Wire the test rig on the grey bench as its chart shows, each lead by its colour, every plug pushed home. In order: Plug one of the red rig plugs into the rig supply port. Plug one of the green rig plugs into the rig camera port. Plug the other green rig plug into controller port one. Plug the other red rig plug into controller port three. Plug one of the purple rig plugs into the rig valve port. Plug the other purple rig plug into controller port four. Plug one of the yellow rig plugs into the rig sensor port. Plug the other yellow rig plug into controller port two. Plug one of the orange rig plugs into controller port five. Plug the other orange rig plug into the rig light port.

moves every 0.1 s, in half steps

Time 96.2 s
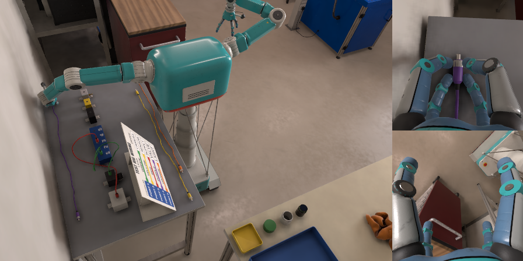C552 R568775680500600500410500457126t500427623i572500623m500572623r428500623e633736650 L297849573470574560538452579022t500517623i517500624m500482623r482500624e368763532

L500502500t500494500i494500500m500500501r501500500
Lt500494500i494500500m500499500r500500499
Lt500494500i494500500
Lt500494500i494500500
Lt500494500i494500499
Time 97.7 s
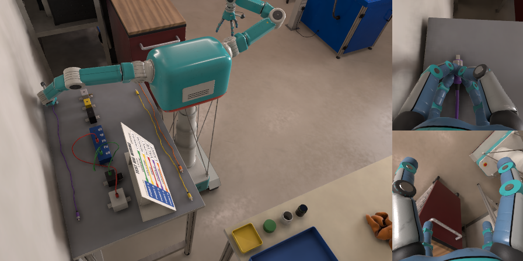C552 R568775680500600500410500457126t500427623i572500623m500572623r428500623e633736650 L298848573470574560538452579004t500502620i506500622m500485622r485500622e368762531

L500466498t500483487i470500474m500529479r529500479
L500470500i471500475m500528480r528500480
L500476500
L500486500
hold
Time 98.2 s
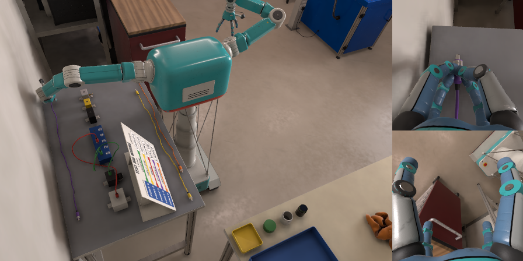C552 R568775680500600500410500457126t500427623i572500623m500572623r428500623e633736650 L298842573470574560538452579004t500503620i506500622m500485622r485500622e369757530

hold
L504488502494494498500
L511478507488490495500
L517468511483486491500
L519464511481482487500
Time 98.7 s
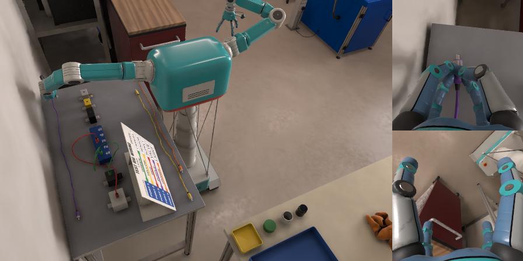C552 R568775680500600500410500457126t500427623i572500623m500572623r428500623e633736650 L300838575469581550529458586004t500503620i506500622m500485622r485500622e370751529

L519462509481480487500
L519464509483480487500
L519466509483482487500
L519464507481480483500
L523460508478476482500
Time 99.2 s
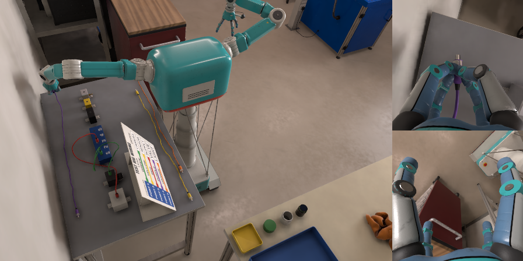C552 R568775680500600500410500457126t500427623i572500623m500572623r428500623e633736650 L306829577474592530507471595004t500503620i506500622m500485622r485500622e372744527

L523458508478474482500
L523460508478474480500
L525462508480476478500
L527464510482476477500
L527466510484476477500
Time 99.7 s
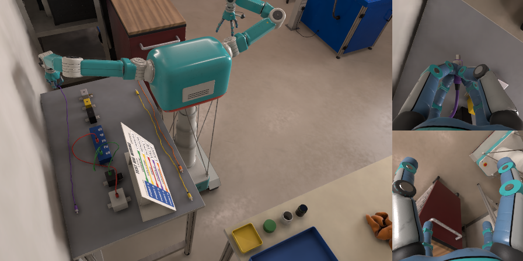C552 R568775680500600500410500457126t500427623i572500623m500572623r428500623e633736650 L313820579488599508481490598004t500503620i506500622m500485622r485500622e371742530

L529468510484476475500
L531470510484476473500
L531470510486476475500e493494533
L533474509488476475500
L535474509490476473500
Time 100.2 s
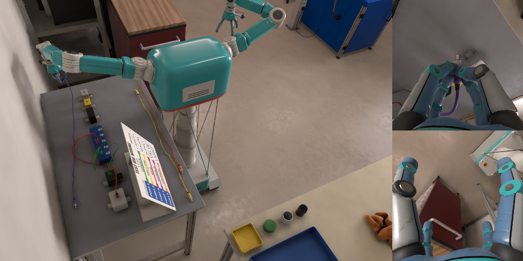C552 R568775680500600500410500457126t500427623i572500623m500572623r428500623e633736650 L322813581512599496460509591004t500503620i506500622m500485622r485500622e369741538

L537478509490476473500
L537480509492476473500
L539484509494476472500
L541488509494476470500
L541492509496476470500
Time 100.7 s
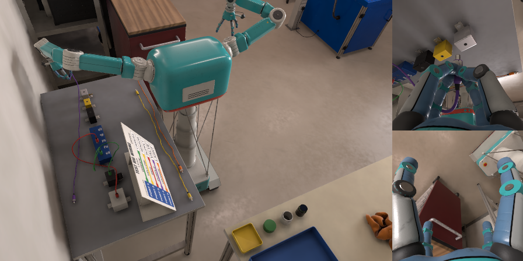C552 R568775680500600500410500457126t500427623i572500623m500572623r428500623e633736650 L333809584538592495445527579004t500503620i506500622m500485622r485500622e368742544

L541498509496476470500
L539506507498476472500
L535516505500476472500
L530530504502476470500
L526546504502476472500
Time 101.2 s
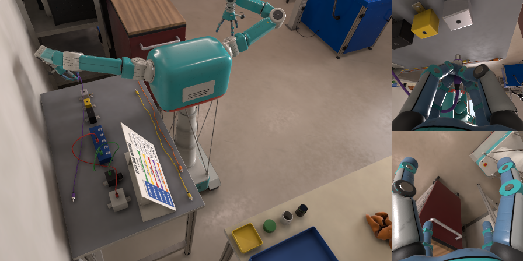C552 R568775680500600500410500457126t500427623i572500623m500572623r428500623e633736650 L343813586562579505438544566004t500503620i506500622m500485622r485500622e367746546

L518554501502480478500
L508550497503486484500
L502530498
L502510500500498498500
hold
